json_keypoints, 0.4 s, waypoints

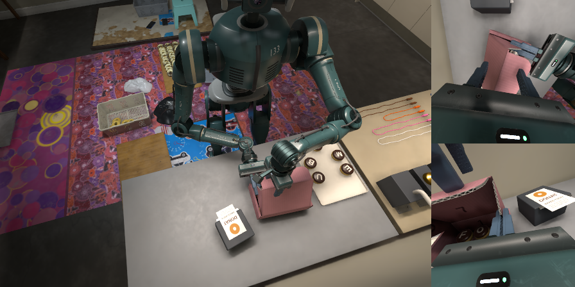R 483 -24 111, 99 4 -13, 3 -100 -3, 2. L 488 16 201, 14 2 -99, -98 -12 -14, 62. Base. Camera 688 -209 946, -48 5 -88, 14 99 -2
{"right": {"points": [363.6, -28.9, 126.5, 482.1, -13.3, 111.5, 482.9, -35.6, 110.9]}, "left": {"points": [470.9, 14.0, 319.9, 447.1, 10.7, 195.3, 528.1, 20.9, 206.8]}, "base": [0.0, 0.0, 0.000]}

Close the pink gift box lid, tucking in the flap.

{"right": {"points": [364.6, -30.1, 127.6, 483.0, -16.2, 110.5, 483.6, -36.2, 109.7]}, "left": {"points": [471.8, 19.0, 314.8, 447.2, 17.1, 190.3, 528.4, 25.8, 201.4]}, "base": [-0.1, 0.1, 0.000]}
